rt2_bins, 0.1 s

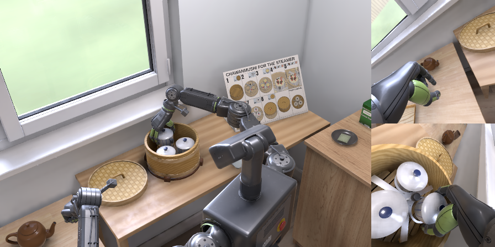R 629 -248 109, 5 -23 -97, 31 93 -20, 69, tips 16 8 124, 24 92 125, 6 91 125, -10 43 56, -22 42 51. L 460 329 190, 0 0 -100, -100 1 0, 7, tips 15 -31 124, 15 -62 126, 7 -44 74, -10 -40 66, -21 -39 59. Base. Camera -427 759 1263, 54 -59 -60, -76 -65 -5

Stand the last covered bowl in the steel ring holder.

0 128 128 123 128 128 128 111 128 128 128 128 128 128 128 128 128 128 128 128 128 128 128 128 128 128 128 128 128 236 128 128 128 128 128 128 128 128 128 128 128 128 128 128 128 128 128 128
